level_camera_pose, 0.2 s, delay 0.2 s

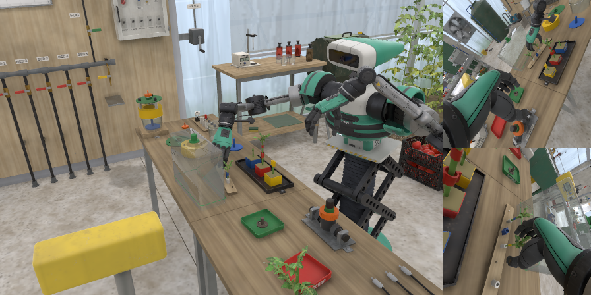R -30 672 1328, -25 97 2, -3 1 -100, 57, tips 15 11 125, 21 83 126, 4 83 125, -12 84 121, -27 85 109. L 314 464 1106, -6 100 -4, 98 5 -19, 58, tips 15 -10 125, 21 -83 126, 4 -83 126, -12 -84 122, -28 -85 109. Base. Camera 743, -2 42 91, 100 5 0
R492668582475597502497501400057t500500500i500500500m500500500r500500500l500500500 L579616527494600496598505481058t500500500i500500500m500500500r500500500l500500500 B500500500

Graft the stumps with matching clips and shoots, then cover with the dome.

R492672582475597502497501400057 Ll500499500
